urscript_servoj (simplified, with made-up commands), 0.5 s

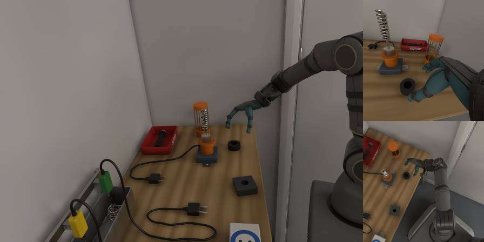R joints 7 6 -40 119 65 57 -58, 426 -152 65, 15 56 -82, 97 -25 0, 69, tips 13 -2 105, 18 80 105, 3 80 105. Torso joints 375. Base. Camera 200 674 512, 43 -79 -43, -90 -43 -12
servoj([0.1308, 0.1081, -0.6938, 2.0685, 1.1297, 0.9871, -1.0138])
rq_move(36)
set_thumb([0.013, -0.002, 0.105])
set_index([0.018, 0.080, 0.105])
set_middle([0.003, 0.080, 0.105])
set_torso([0.375])
set_base([0.000, 0.000, 0.0000])

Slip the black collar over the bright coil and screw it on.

servoj([0.1027, 0.1470, -0.6434, 2.1695, 1.2640, 0.8884, -1.1376])
rq_move(85)
set_thumb([0.013, 0.005, 0.105])
set_index([0.018, 0.071, 0.105])
set_middle([0.003, 0.071, 0.105])
set_base([0.000, 0.000, 0.0002])
